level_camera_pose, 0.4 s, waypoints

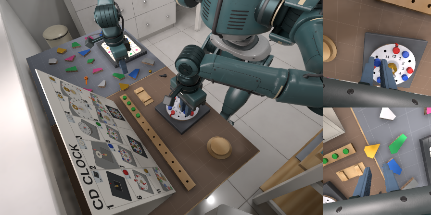R -182 477 546, 0 100 1, -42 -1 91, 25. L 50 502 347, -1 100 -1, -57 0 82, 14. Base. Camera 1332, -5 81 58, 100 6 0
R454619386500600501458499591025 L513625337499600499443500582014 B500500500

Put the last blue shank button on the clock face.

R454619387500600501458499591025 L513626337499600499442500582000
